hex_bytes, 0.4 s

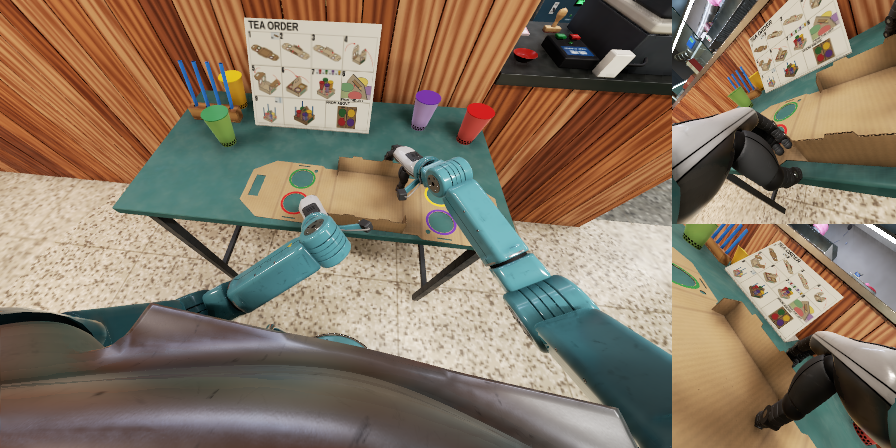R 173 499 473, -9 94 32, -26 -33 91, 84, tips 15 -2 124, 21 96 125, 4 96 125. L -46 508 314, 5 97 25, 49 20 -85, 31, tips 15 -23 124, 21 -69 126, 4 -70 125. Base. Camera 532, 0 86 51, 100 0 0

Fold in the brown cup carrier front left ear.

8008008008008008002B38008008008008008008008008008AE7A47F16C4744B43ABA8008008007F27F97F2800800800800800800
